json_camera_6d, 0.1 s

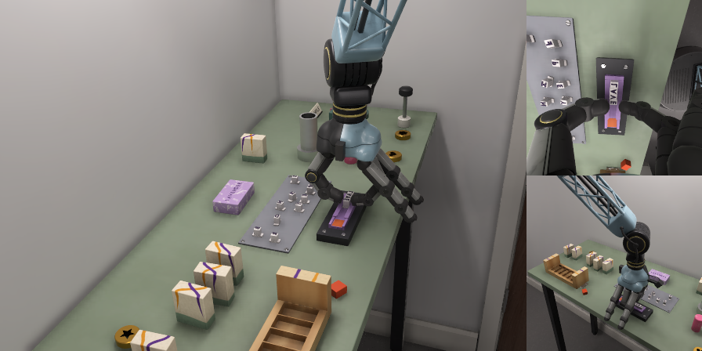R 161 50 1080, 5 87 49, 92 15 -36, 14, tips 0 -20 158, 30 125 156, 0 18 160, -30 124 157. Camera 606, -7 -88 -48
{"arm": {"position": [0.161, 0.050, 1.080], "rotation": [0.385, -0.465, 0.797, 0.922, 0.149, -0.359], "gripper": 0.014, "thumb": [0.000, -0.020, 0.158], "index": [0.030, 0.125, 0.156], "middle": [0.000, 0.018, 0.160], "ring": [-0.030, 0.124, 0.157]}}

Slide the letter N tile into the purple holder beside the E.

{"arm": {"position": [0.161, 0.045, 1.077], "rotation": [0.385, -0.465, 0.797, 0.922, 0.149, -0.359], "gripper": 0.015, "thumb": [0.000, -0.021, 0.158], "index": [0.030, 0.125, 0.156], "middle": [0.000, 0.018, 0.160], "ring": [-0.030, 0.125, 0.157]}}
